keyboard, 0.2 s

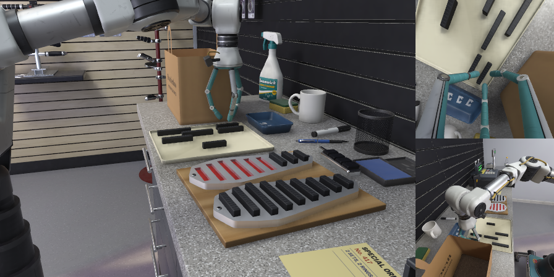R 55 279 1007, 0 100 0, -28 0 96, 29, tips 0 -21 200, 18 10 200, -18 11 199. Base. Camera 323, 0 33 94, 100 1 0

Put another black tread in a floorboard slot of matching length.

> a1 f1
